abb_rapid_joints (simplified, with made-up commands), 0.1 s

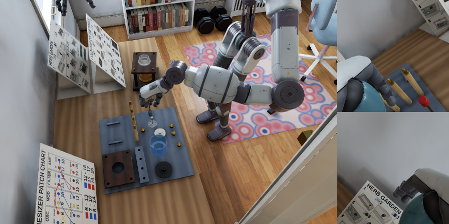R joints 93 45 -71 92 -121 78 -135, 817 -219 463, 0 0 -100, 100 0 0, 119, tips 21 -14 152, 30 130 154, 6 130 155. L joints 41 55 -44 113 41 -62 33, 646 257 174, 2 -1 -100, -97 25 -2, 11, tips 22 -36 154, 24 -80 154, 8 -54 93. Torso joints 557. Base. Camera 881 1011 1162, -24 -55 -80, -91 41 -1
T_ROB_R: MoveAbsJ [92.9,44.5,-70.9,92.0,-120.9,78.2,-134.7], v10, fine, tool0;
T_ROB_R: g_MoveTo 119.0;
T_ROB_R: Set_thumb [21.3,-13.6,151.9];
T_ROB_R: Set_index [29.9,129.6,153.6];
T_ROB_R: Set_middle [5.7,130.3,154.5];
T_ROB_L: MoveAbsJ [41.3,54.9,-44.0,112.6,40.5,-61.8,33.2], v10, fine, tool0;
T_ROB_L: g_MoveTo 10.6;
T_ROB_L: Set_thumb [21.5,-36.3,153.6];
T_ROB_L: Set_index [23.5,-80.3,154.5];
T_ROB_L: Set_middle [8.3,-54.2,93.0];
Set_torso [556.5];
Set_base [0.0,0.0,0.0];

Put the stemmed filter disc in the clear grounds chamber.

T_ROB_R: Set_thumb [21.2,-13.5,151.9];
T_ROB_R: Set_index [30.0,129.5,153.6];
T_ROB_R: Set_middle [5.7,130.2,154.5];
T_ROB_L: MoveAbsJ [39.8,54.4,-44.4,111.1,38.9,-59.7,33.0], v150, fine, tool0;
T_ROB_L: g_MoveTo 10.9;
T_ROB_L: Set_thumb [21.7,-35.9,153.9];
T_ROB_L: Set_index [23.4,-80.8,154.6];
T_ROB_L: Set_middle [8.3,-54.3,93.5];
